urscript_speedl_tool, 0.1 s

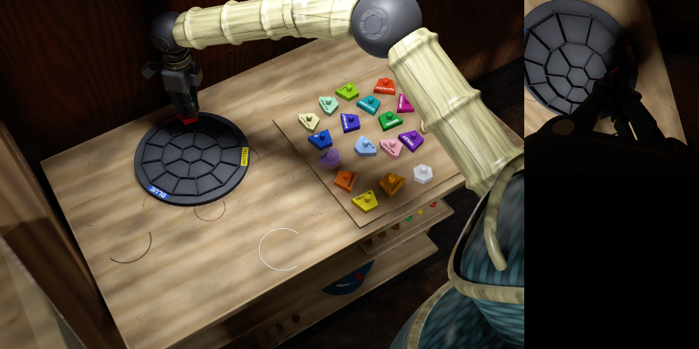R -220 1086 988, 1 100 -1, 25 1 97, 10. Base. Camera 1188, -3 81 58, 100 4 0

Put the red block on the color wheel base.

speedl(in_tool([0.098, -0.010, 0.023, 0.01, 0.00, -0.39]), a=5)
rq_move(255)
set_base([0.000, 0.000, 0.00])
